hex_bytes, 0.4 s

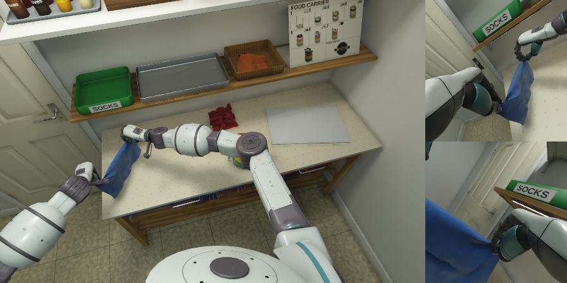R -464 1027 750, -49 83 25, -75 -55 37, 0, tips 23 51 151, 30 70 154, 6 71 153. L -541 974 491, -7 99 12, 45 14 -88, 0, tips 21 -49 155, 30 -66 156, 5 -62 155. Base. Camera 2036, -2 81 58, 100 2 0

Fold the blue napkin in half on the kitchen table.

7F47CC83A800800800FFF80080080080080080080080080081C81484C800800800FFF800800800800800800800800800800800800
